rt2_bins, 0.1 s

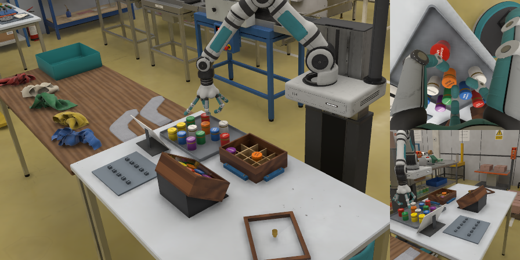R 336 -423 87, 0 1 -100, 27 96 1, 46, tips 0 -31 133, 113 -36 129, 18 25 133, -18 25 133, -111 -36 131. Base. Camera 1601 1039 1044, -55 -69 -48, -74 66 -10

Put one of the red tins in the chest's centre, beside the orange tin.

0 125 117 128 128 128 127 181 128 128 128 128 128 128 128 128 128 128 128 128 128 128 128 128 128 128
